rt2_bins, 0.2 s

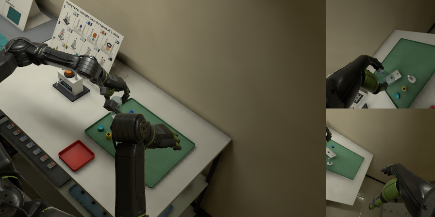R 418 -326 1227, 0 0 -100, 100 0 0, 96, tips 15 -12 123, 21 106 124, 4 106 125, -13 107 122, -28 104 102. L 558 45 1022, -1 0 -100, -98 21 1, 39, tips 15 -19 124, 24 -73 125, 7 -74 125, -10 -42 57, -22 -41 51. Base. Camera 9 -709 2017, 50 46 -74, 75 -65 11

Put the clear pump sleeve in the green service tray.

0 128 128 128 128 128 128 0 128 128 128 128 128 128 128 128 128 128 128 128 128 128 128 129 92 116 127 127 118 190 128 127 128 128 129 128 128 128 128 128 128 128 128 128 128 128 128 128
